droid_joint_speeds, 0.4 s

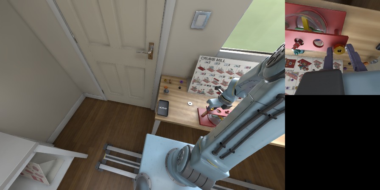R joints 16 18 -13 127 -3 41 115, 397 -171 134, 1 0 -100, -35 94 0, 34. Torso joints 461. Base. Camera 12 201 660, 58 14 -80, 23 -97 0

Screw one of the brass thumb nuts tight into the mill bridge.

[0.32, 0.00, 0.48, -0.03, -0.27, 0.00, -1.72, 0.53, 0.000, 0.000, 0.000, 0.000]
